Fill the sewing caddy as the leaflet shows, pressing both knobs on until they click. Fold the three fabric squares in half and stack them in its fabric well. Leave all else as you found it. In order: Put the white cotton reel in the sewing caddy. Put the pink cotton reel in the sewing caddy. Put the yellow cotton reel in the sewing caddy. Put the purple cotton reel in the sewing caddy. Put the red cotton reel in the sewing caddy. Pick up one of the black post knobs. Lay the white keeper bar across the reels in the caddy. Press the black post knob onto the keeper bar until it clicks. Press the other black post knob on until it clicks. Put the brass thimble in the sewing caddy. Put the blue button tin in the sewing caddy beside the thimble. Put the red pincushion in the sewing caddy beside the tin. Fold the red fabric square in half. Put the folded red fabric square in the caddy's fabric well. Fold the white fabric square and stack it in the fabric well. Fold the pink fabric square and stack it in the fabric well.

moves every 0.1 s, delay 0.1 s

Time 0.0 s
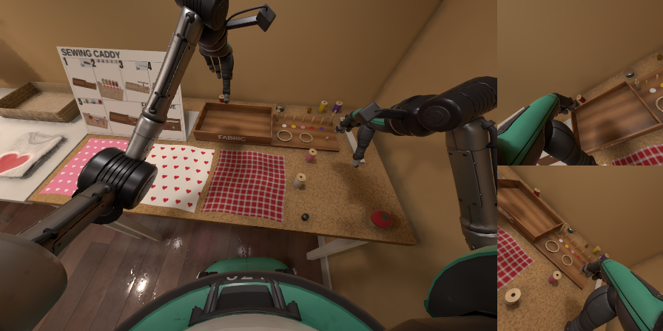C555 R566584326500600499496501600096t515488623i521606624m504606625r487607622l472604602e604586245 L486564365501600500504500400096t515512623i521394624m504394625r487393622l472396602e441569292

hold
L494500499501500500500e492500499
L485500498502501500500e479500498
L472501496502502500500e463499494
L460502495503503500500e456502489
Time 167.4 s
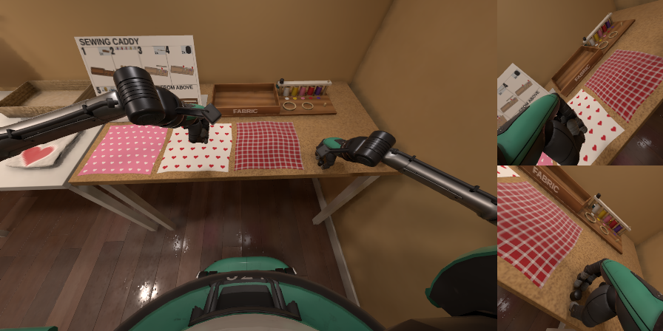C556 R566620337501600500496500600027t515527624i523569625m506569625r490541565l479539559e621562247 L470586332500600500478500402000t521456580i517452625m506456574r490460566l478461560e387547271

Ri500501500
Rt500502500i500498500m500498500
Rt500504500i500496500m500495500
Rt500504500m500495500
Rt500504500i500496500m500495500
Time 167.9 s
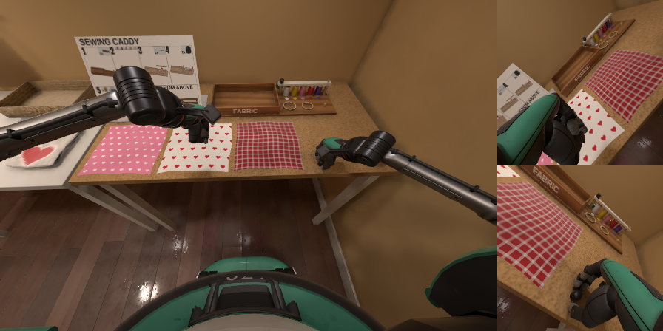C556 R566620337501600500496500600025t515526624i523567625m506567625r490541566l479539560e621562247 L470586332500600500478500402000t521456580i517452625m506456574r490460566l478461560e387547271

Rt500504500i500496500m500495500
Ri500496500m500495500
Rt500503500i500496500m500495500
Rt500503500i500496500m500495500
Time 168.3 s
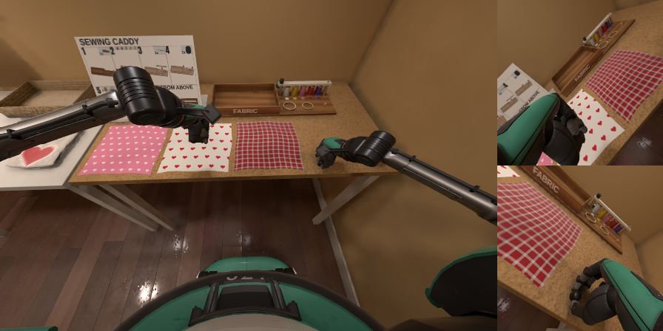C556 R566620337501600500496500600016t515531624i523562625m506561625r490541566l479539560e621562247 L470586332500600500478500402000t521456580i517452625m506456574r490460566l478461560e387547271

Rt500504500i500496500m500495500
Rt500502500i500499500m500499499
Rt500507498i500498499m500497498r500500498l500500499
Rt501513496i499496498m500495497r500500497l501500497
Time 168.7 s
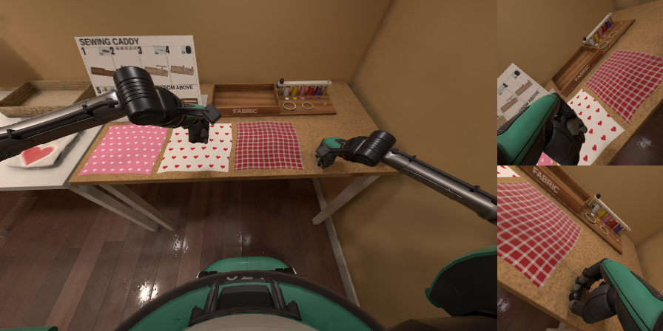C556 R566620337501600500496500600013t515531625i524560626m506558626r490541566l479539560e621562247 L470586332500600500478500402000t521456580i517452625m506456574r490460566l478461560e387547271

Rt501514495i499494498m500494497r500500497
Rt501514496i499492498m499492497r500500497l501501497
Rt501513496r500500497l501500497
Rr500500497l500500498
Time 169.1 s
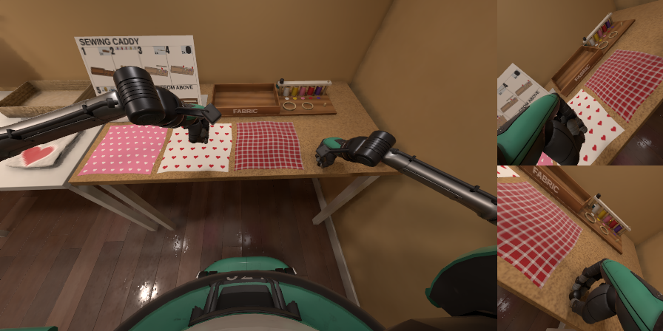C556 R566620337501600500496500600010t515533624i524560625m506557625r490541562l479540556e621562247 L470586332500600500478500402000t521456580i517452625m506456574r490460566l478461560e387547271

Rm500494498r500500497l500500498
hold
Rm500495498r500501497l500501498
hold
R499501499
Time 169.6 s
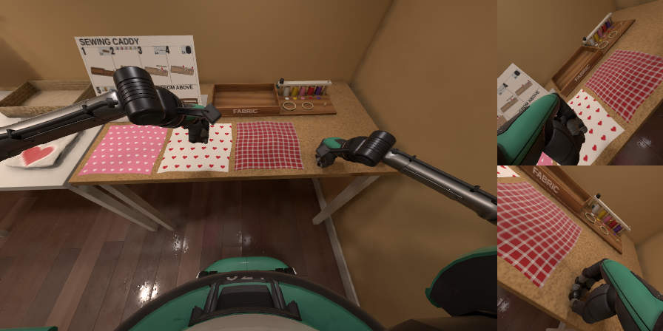C556 R566620337501600500496500600010t516533624i525560626m506556625r490541559l479540553e621562247 L470586332500600500478500402000t521456580i517452625m506456574r490460566l478461560e387547271

Ri498492497r499501498l500501498
hold
hold
R500493500
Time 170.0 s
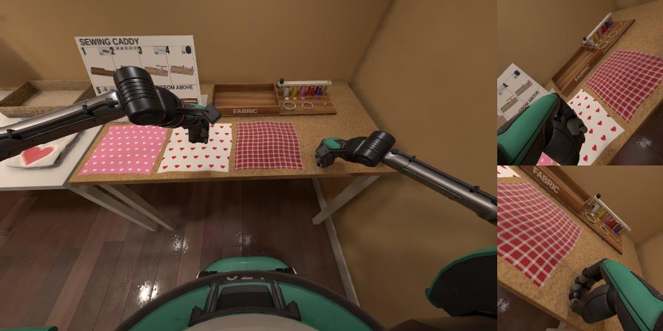C556 R566620337501600500496500600009t516533624i524559625m505556625r490542556l478541551e621562247 L470586332500600500478500402000t521456580i517452625m506456574r490460566l478461560e387547271

R501484501499500501500
R503476504
R506473507
R512475514
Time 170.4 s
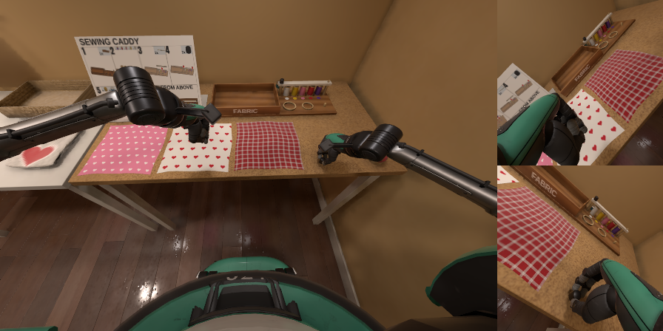C556 R566615338500600499496501600009t516533624i524559625m505556625r490542556l478541551e622560248 L470586332500600499478500402000t521456580i517452625m506456574r490460566l478461560e387547271

R518480520
R521484524
R521485525
R521485525
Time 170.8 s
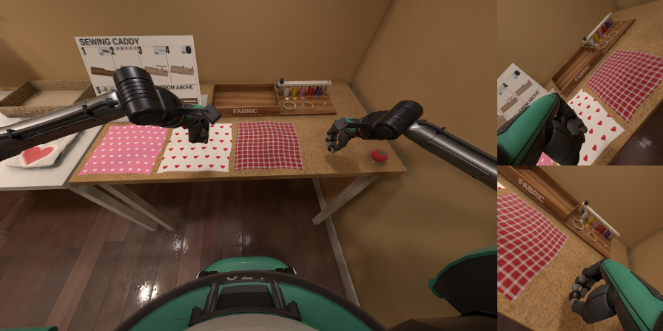C556 R573606346500600499496501600009t516533624i524559625m505556625r490542556l478541551e622558251 L470586332500600500478500402000t521456580i517452625m506456574r490460566l478461560e387547271

R521486525
R522486525
R522486525
R522485525
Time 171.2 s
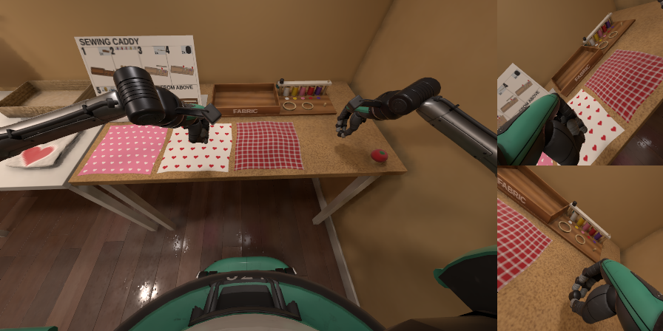C556 R582600357500600499496501600009t516533624i524559625m505556625r490542556l478541551e620559256 L470586332500600500478500402000t521456580i517452625m506456574r490460566l478461560e387547271

R522485525
R521485525
R520486524t500513496m501496498r500501500
R517489520
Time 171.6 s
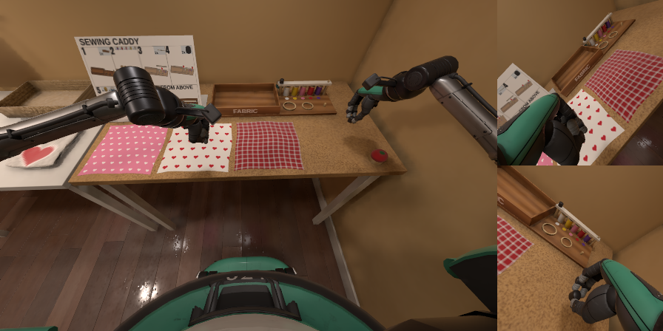C556 R591594368499600499496501600009t516533624i524559625m505556625r490542556l478541551e616560264 L470586332500600500478500402000t521456580i517452625m506456574r490460566l478461560e387547271

R512492514
R506495507
hold
hold
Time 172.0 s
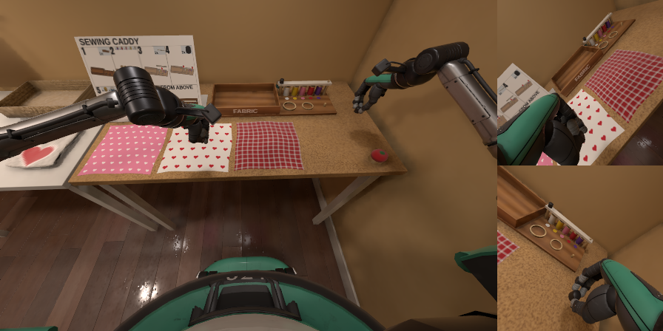C556 R597590374499600499496501600010t515533624i524559625m507557625r490543556l478541551e613559269 L470586332500600500478500402000t521456580i517452625m506456574r490460566l478461560e387547271

hold
hold
B502500500
B507500500
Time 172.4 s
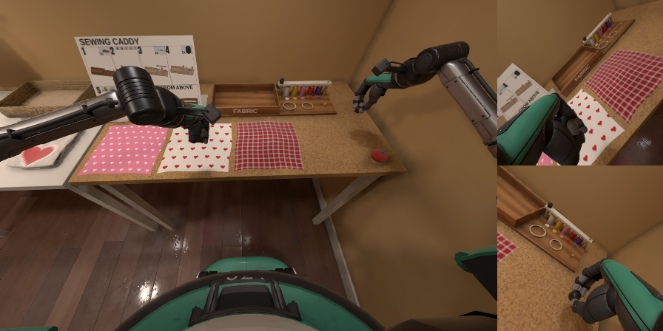C556 R597590374500600499496501600010t515533624i524559625m507557625r490543556l478541551e613559269 L470586332500600500478500402000t521456580i517452625m506456574r490460566l478461560e387547271

B513500500
B519500500
B523500499
B528500499
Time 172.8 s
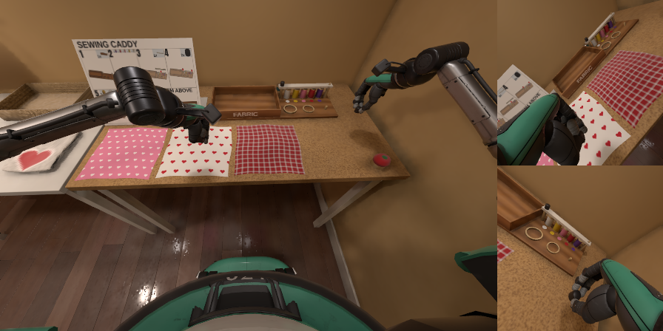C556 R597590374500600499496501600010t515533624i524559625m507557625r490543556l478541551e614559268 L470585332500600500478500402000t521456580i517452625m506456574r490460566l478461560e387547270

Rt502513496i497491497 B531500500
B535500500
B537501499
B540501499
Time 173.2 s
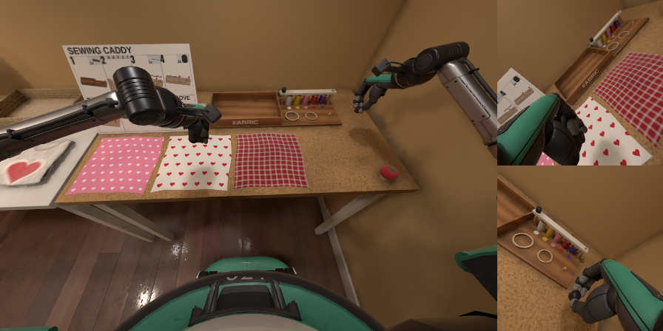C555 R597590374500600499496501600010t516533624i523560625m507557625r490543556l478541551e614559268 L470585332500600500478500402000t521456580i517452625m506456574r490460566l478461560e387547269

B541500500
B541500500
B540500499
B539500499
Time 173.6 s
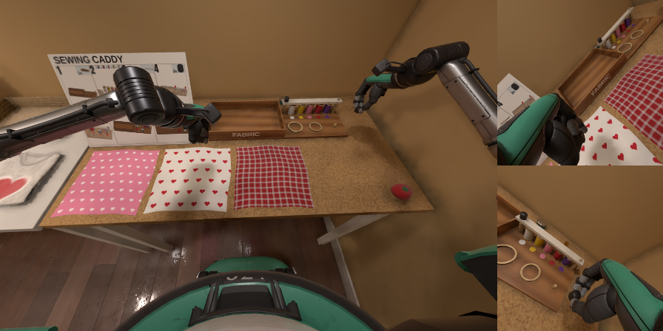C556 R597590374500600499496501600010t516533624i523560625m507556625r490543556l478541551e614559267 L470586332500600499478499402000t521456580i517452625m506456574r490460566l478461560e387547269

B538500499
B535500500
B532500500
B528500500
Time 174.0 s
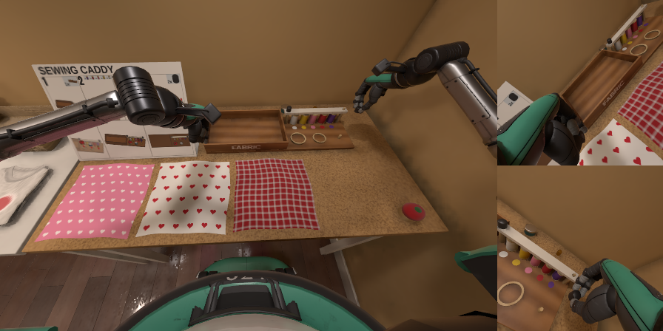C556 R597590374500600499496501600010t516533624i523560625m507556625r490543556l478541551e614559267 L470586332500600499478499402000t521456580i517452625m506456574r490460566l478461560e388547269

B523500499
B518500499
B513500500
B508500500
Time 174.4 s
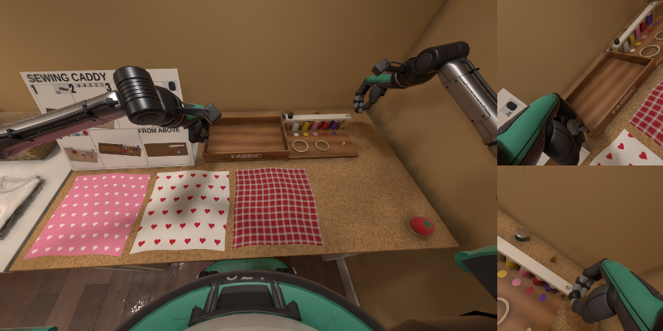C556 R597590374500600499496501600010t516533624i523560625m507556625r490543556l478541551e614559268 L470586332500600499478499402000t521456580i517452625m506456574r490460566l478461560e387547270

hold
Rt500513496m500496499
hold
hold
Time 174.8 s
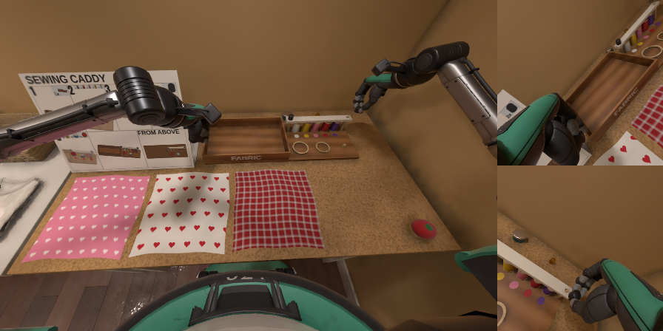C556 R597590374500600499496501600010t516533624i523560625m507557625r490543556l478541551e613559269 L470585332500600499478500402000t521456580i517452625m506456574r490460566l478461560e387547271

hold
hold
hold
hold
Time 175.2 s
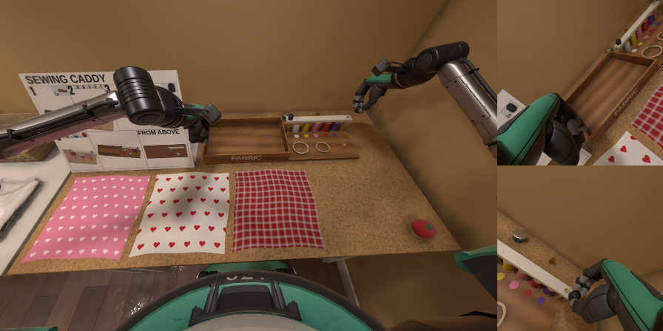C556 R597590374500600499496501600010t516533624i523560625m507557626r490543556l478541551e614559269 L470586332500600499478500402000t521456580i517452625m506456574r490460566l478461560e387547271

hold
hold
hold
R500501502
R499502504
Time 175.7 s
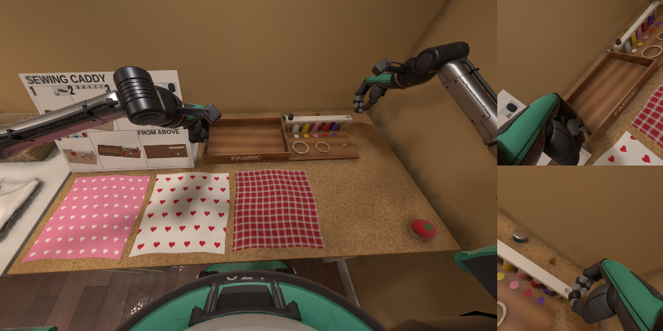C556 R597590374500600499496501600010t516533624i523560625m507557626r490543556l478541551e614559269 L470586332500600499478500402000t521456580i517452625m506456574r490460566l478461560e387547271

R499504507
R499506509
R499506509
R499506508
